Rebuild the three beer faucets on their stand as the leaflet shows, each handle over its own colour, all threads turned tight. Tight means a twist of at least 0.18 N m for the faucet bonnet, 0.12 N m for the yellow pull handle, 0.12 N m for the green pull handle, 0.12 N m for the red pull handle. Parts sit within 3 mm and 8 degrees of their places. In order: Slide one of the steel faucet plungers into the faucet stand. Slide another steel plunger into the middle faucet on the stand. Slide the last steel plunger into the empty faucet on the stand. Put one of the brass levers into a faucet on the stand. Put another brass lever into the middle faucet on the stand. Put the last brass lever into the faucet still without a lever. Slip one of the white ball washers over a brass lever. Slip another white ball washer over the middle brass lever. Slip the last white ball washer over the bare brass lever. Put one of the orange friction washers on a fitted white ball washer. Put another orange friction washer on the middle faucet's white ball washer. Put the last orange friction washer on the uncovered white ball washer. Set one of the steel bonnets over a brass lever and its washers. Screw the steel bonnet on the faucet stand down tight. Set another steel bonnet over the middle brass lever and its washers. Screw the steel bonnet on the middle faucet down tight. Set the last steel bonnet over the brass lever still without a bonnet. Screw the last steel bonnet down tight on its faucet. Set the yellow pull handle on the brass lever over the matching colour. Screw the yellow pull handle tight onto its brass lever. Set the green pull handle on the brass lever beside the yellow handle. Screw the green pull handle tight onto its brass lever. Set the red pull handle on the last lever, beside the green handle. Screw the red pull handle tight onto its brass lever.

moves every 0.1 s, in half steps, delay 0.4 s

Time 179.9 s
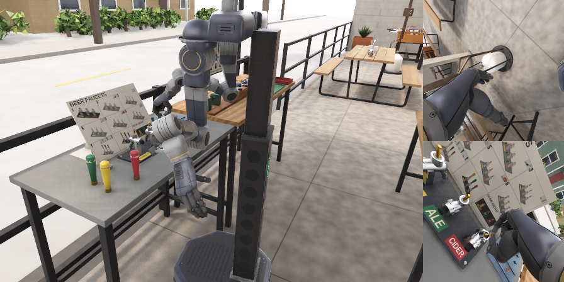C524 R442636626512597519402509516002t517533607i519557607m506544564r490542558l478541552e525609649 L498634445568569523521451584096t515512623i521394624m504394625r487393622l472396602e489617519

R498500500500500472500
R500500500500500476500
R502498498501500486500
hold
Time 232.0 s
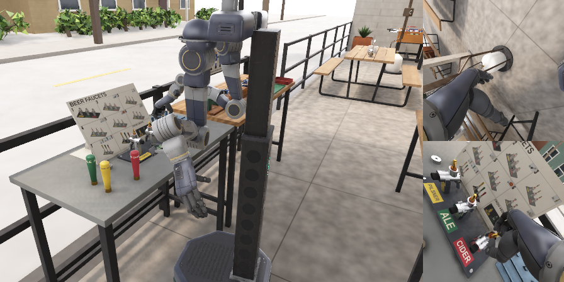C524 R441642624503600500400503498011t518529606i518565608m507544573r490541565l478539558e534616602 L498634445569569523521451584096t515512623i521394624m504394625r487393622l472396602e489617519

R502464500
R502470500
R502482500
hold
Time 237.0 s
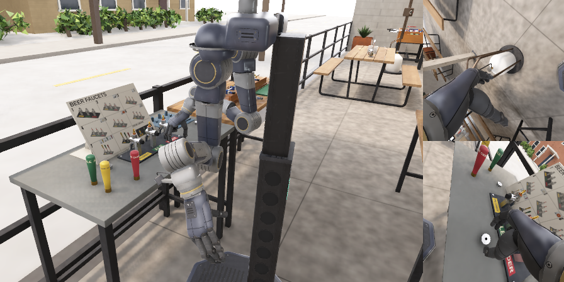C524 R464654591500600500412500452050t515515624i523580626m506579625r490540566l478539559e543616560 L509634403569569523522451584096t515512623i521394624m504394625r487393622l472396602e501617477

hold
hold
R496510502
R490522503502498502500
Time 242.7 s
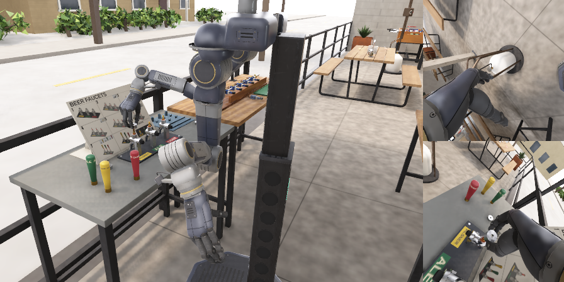C524 R415629576499600500459500409023t515527624i524565626m506565625r490543556l478542551e495601598 L509634403569569523522451584096t515512623i521394624m504394625r487393622l472396602e501617477

R502512502
R504510500
R502508500
R502506500
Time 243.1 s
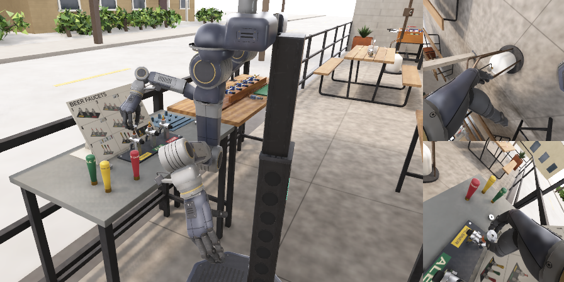C524 R415632576500600500459500409023t515527624i524565625m506565625r490543556l478542551e495601598 L509634403569569523522451584096t515512623i521394624m504394625r487393622l472396602e501617477

hold
R502500500
hold
hold
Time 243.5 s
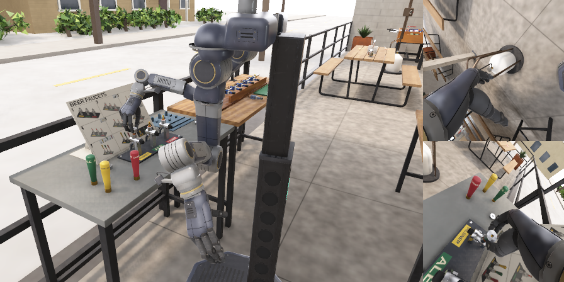C524 R415634576500600500459500409023t515527624i524565625m506565625r490543556l478542551e496601598 L509634403569569523522451584096t515512623i521394624m504394625r487393622l472396602e501617477

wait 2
R502504500t503523493i498487496
R502510500
R504510500
R504508500
R502506500
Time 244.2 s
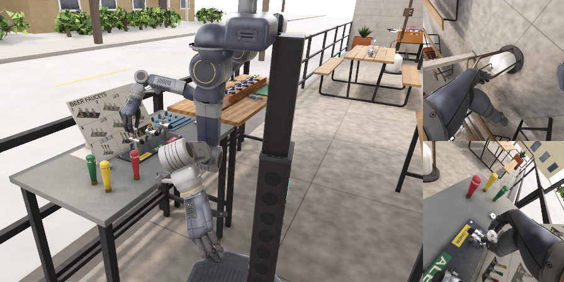C524 R415635576500600500459500409023t515527624i524565625m506565625r490543556l478542551e496601598 L509634403569569523522451584096t515512623i521394624m504394625r487393622l472396602e501617477

R502506500
hold
hold
hold
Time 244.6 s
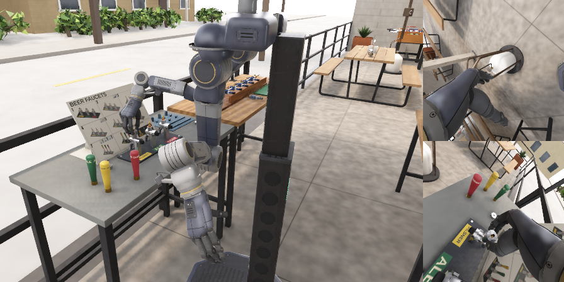C524 R415637576500600500459500409023t515527624i524565625m506565625r490543556l478542551e496602597 L509634403569569523522451584096t515512623i521394624m504394625r487393622l472396602e501617477

Rt503522493i497488496
hold
R502498498
Rt503524493
hold
Rt504525492i499487496m500488495
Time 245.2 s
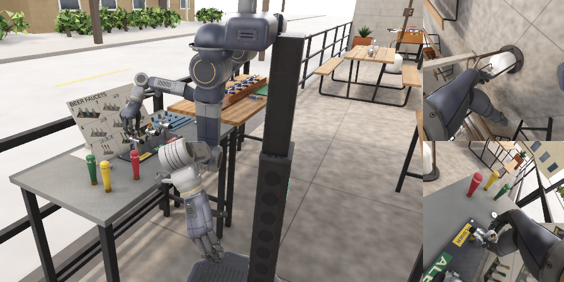C524 R415638576500600500459500409024t515526624i523565625m506565625r490543556l478542551e497602597 L509634403569569523522451584096t515512623i521394624m504394625r487393622l472396602e501617477

hold
R502498498500502500500
R504496498500512500500t503524492i498488496m500489496
R504496498500528500500
R504498498500548500500
R504498498500566502500
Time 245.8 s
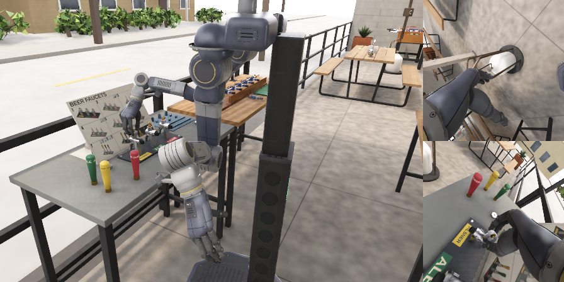C524 R415638576500600500459500409023t515526624i524564625m506564625r490543556l478542551e497602597 L509634403569569523522451584096t515512623i521394624m504394625r487393622l472396602e501617477

R504498498500584500500t504523493m500490496
R504498498500596500500
R504498498500600500500
R504498498500600500500
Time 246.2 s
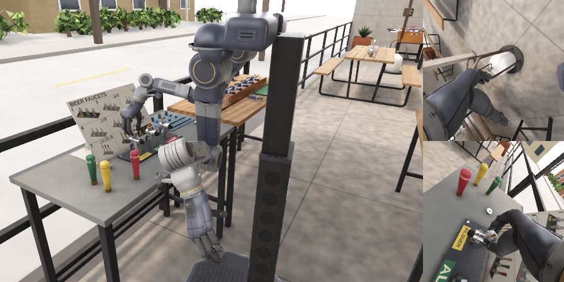C524 R415638576500600500430500428023t514526624i523564625m506565625r490543556l478542551e504608593 L509634403569569523522451584096t515512623i521394624m504394625r487393622l472396602e501617477

R504498498502600500500
R504498498502600500500
R504498498500600500500t506523493m500488495
R502498498502592500500
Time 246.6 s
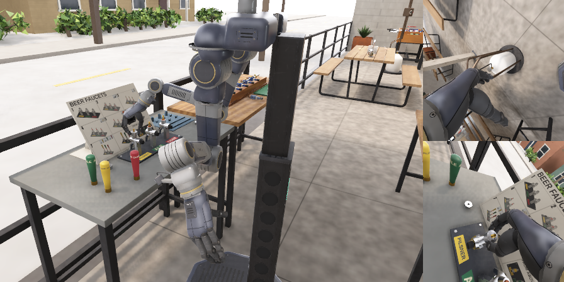C524 R415638576501600500400501494024t513526624i524565625m506566626r490543556l478542551e513613584 L509634403569569523522451584096t515512623i521394624m504394625r487393622l472396602e501617477

R502498498502558500500
hold
R502496498500504500500t504524492i498487496
hold
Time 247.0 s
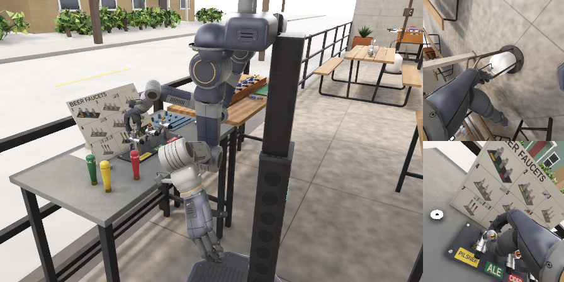C524 R415638577500600500422500562024t515527624i524565625m507565625r490543556l478542551e508612579 L509634403569569523522451584096t515512623i521394624m504394625r487393622l472396602e501617477

hold
R502498496t503518495i498490497m499491497
Rt501506499i499496499m500497499
Rt500499500i500501500m500501500
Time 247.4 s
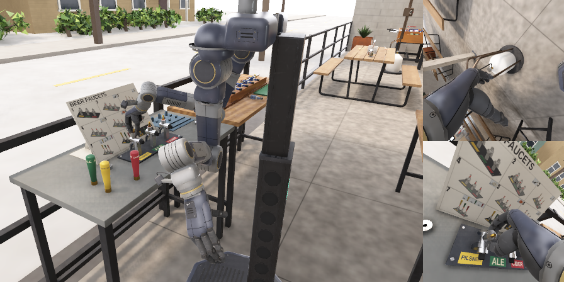C524 R415638577500600500428500570024t515527624i524565625m507566625r490543556l478542551e506612578 L509634403569569523522451584096t515512623i521394624m504394625r487393622l472396602e501617477

Rt500498500i500502500m501502500
Rt501497500i500503500m500503500
Rt501496500i500504500m500503500
Rt500489500i500511500m500511499r500500503l501498502
Rt500491500m500512499r500499504l501498506
Rm500507500r500498507l500499504
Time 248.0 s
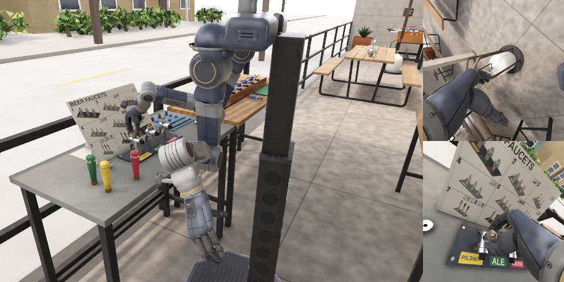C524 R415638576500600500428500570029t515524624i524568626m507569626r490543556l478542551e506612578 L509634403569569523522451584096t515512623i521394624m504394625r487393622l472396602e501617477

Rr500499504l500499503
R502498506r499500503l500500502
R498500526r500500502
R493502542500498500500r500500502l500500502
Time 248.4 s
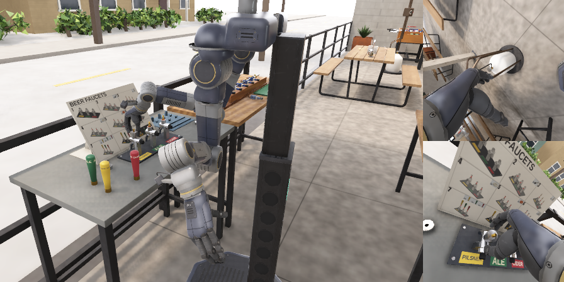C524 R415638576500600500428500569050t515515624i524579626m507581625r490541560l479540556e506612578 L509634402569569523522451584096t515512623i521394624m504394625r487393622l472396602e501617477

R487502521500490500500r500500502l500500502
R478500493500484502500
R475498480500480502500t501504500r500499501
R475500480500478502500t504507500r500499501
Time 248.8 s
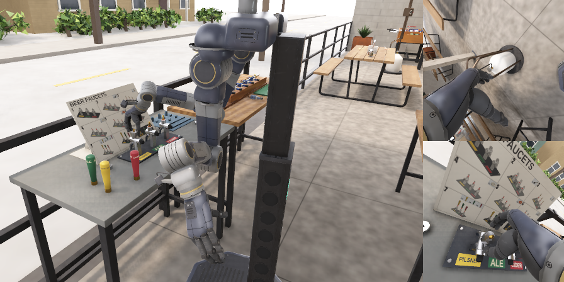C524 R414638581500600500428500569051t515513624i524579626m507580626r490541564l479540558e506612579 L509634402569569523522450584096t515512623i521394624m504394625r487393622l472396602e501617477

R475500488500480502500t505510500
R476498499500480502500t504512500
R480498507500480500500t502514500
R485498515500480500500t500514500
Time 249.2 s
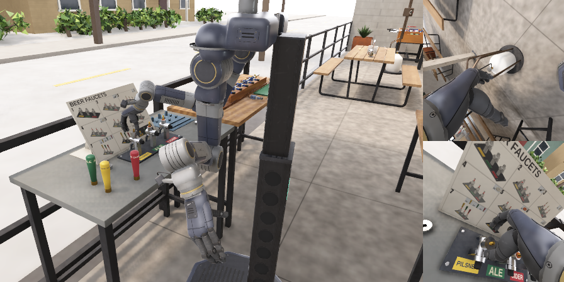C524 R409639578500600500418500558058t512506624i524579626m507580626r490540566l478540559e504611580 L509634402569569523522451584096t515512623i521394624m504394625r487393622l472396602e501617477

R493498520500478502500t497511499
R501500520500478502500t495506499
R511500519500480500500t493501500
R517500517500478500500t492497500e515504515
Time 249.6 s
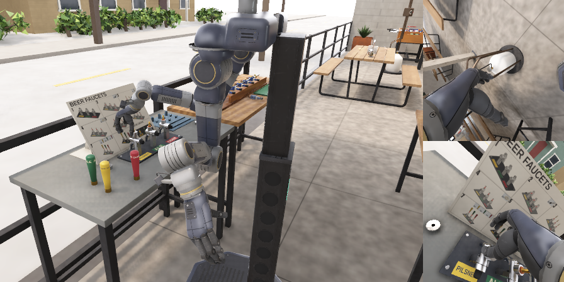C524 R404639577501600500410500544048t521516625i524579626m507580626r490540566l478540559e502610582 L508634402569569523522450584096t515512623i521394624m504394625r487393622l472396602e501617477

R521502509500478500500t491492501
R526504502500478500500t493489501
R525504490500478498500t496486501
R521504481500478498500t499484501
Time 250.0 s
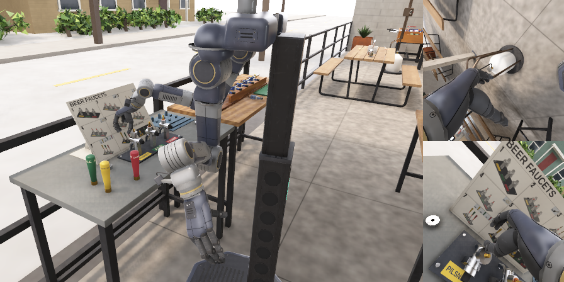C524 R404638581500600500404500529037t518527623i524579626m507580626r490540566l478540559e504610584 L509634402569569523522450584096t515512623i521394624m504394625r487393622l472396602e501617477

R518502473500478500500t503485501
R512502469498480500500t506488501
R504500468498480500500t508493500
R496500470500478500500t509499500
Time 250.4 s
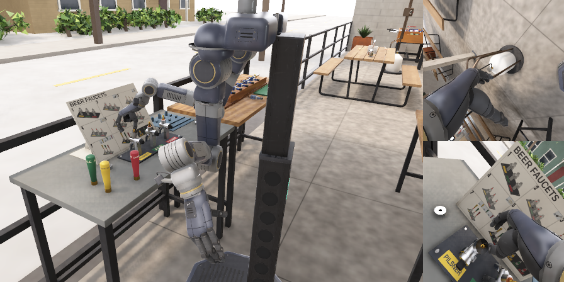C524 R408638581500600501401500514046t508519624i524579626m507580626r490540566l478540559e508611585 L509634403569569523522451584096t515512623i521394624m504394625r487393622l472396602e501617477

R490500473500478500500t508504500
R485498481500480500500t505507501
R483498491500480502500t503509501
R482498499500480502500t500510500
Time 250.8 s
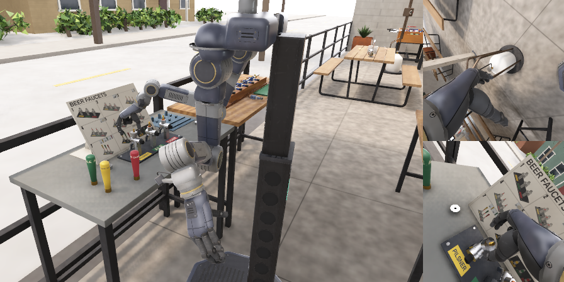C524 R409639574500600500400500497061t513504624i524579626m507580626r490540566l478540559e508612585 L509634403569569523522451584096t515512623i521394624m504394625r487393622l472396602e501617477

R485498509500480500500t497511500
R489500515500478500500t495510500
R497500522500478500500t492507500
R502500526500480500500
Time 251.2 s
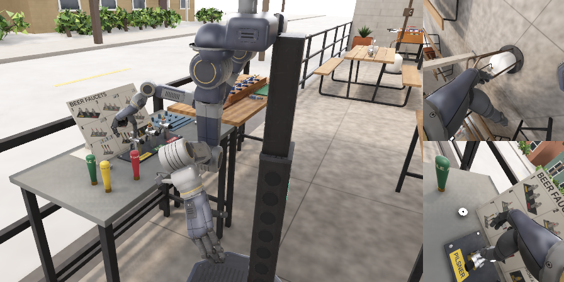C524 R406639571500600500402500482056t522508625i524579626m507580626r490540566l478540559e504610587 L509634402569569523522450584096t515512623i521394624m504394625r487393622l472396602e501617477

R512502525500480500500t488498500
R521504521500478500500t488493500
R527504512500478500500t489488501
R530504502500478500500t494483501
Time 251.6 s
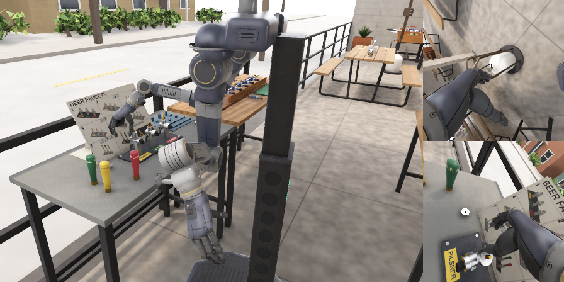C524 R404638573500600500406500466041t522524624i524579626m507580626r490540566l478540559e502607589 L509634402569569523522450584096t515512623i521394624m504394625r487393622l472396602e501617477

R531502488498478498500t500484501
R529502480498478498500t504486501
R524502473500478498500t508491501
R516502471500480500500t511497501
